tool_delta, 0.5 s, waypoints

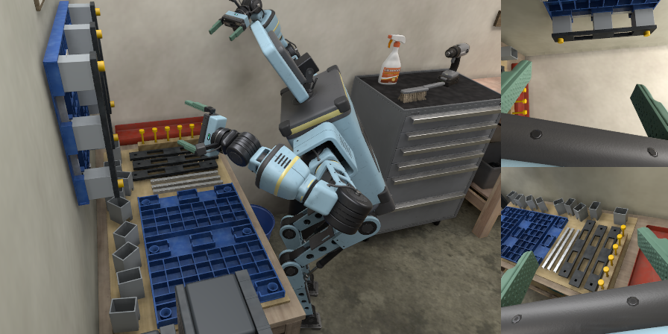R -98 473 1700, -59 43 -68, -76 0 65, 110. L -158 542 1014, -81 -2 59, 19 -95 23, 110. Base. Camera 974, 3 56 83, 100 -5 0

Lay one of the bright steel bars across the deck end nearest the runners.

R500500500 L468395497550479531500
